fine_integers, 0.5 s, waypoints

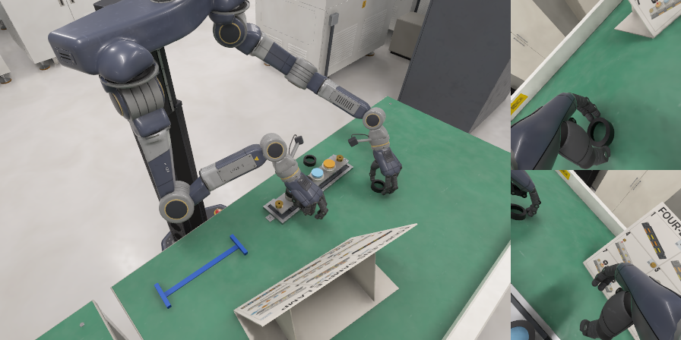R 482 -59 102, 0 0 -100, 100 -9 0, 59, tips 15 10 125, 23 84 125, 7 84 125, -10 40 66, -21 39 60. L 648 216 18, 0 0 -100, -82 58 0, 52, tips 15 -15 124, 24 -82 125, 6 -82 125, -10 -40 66, -21 -39 59. Base. Camera 653 -660 906, -35 60 -72, 88 47 -3
48240,-5889,10241,-23141,-21242,-10,5900,1490,978,12451,2347,8383,12536,658,8373,12534,-969,4020,6606,-2149,3891,5968,64839,21607,1773,14421,-27882,-11,5157,1504,-1525,12448,2362,-8193,12540,645,-8172,12503,-1014,-4004,6552,-2142,-3940,5909,0,0,0

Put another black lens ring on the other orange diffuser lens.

48252,-5890,10229,-23140,-21241,-5,5972,1495,917,12452,2345,8402,12537,656,8392,12537,-973,4030,6558,-2093,3973,5908,64877,21571,1638,14429,-27900,-3,4123,1513,-1873,12439,2338,-7477,12544,644,-7491,12506,-1014,-4004,6652,-2143,-3940,6009,0,-1,-2
